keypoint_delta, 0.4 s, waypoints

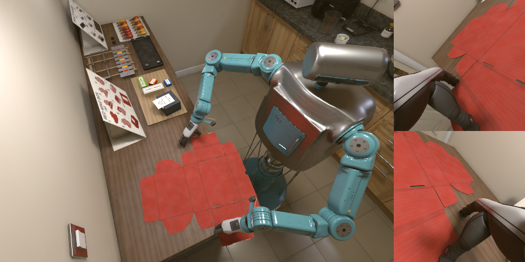R -39 998 616, 6 100 5, -79 8 -61, 96, tips 15 -12 123, 21 106 124, 5 106 126. L 138 998 152, 7 100 1, 98 -7 17, 96, tips 15 12 123, 21 -106 124, 4 -107 126. Base. Camera 1897, -1 83 56, 100 1 0

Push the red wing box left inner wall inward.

R486503499497499507505500497t500500500m499503499 L523502512504498501505502500t500500500i500500500m500504500 B500500500
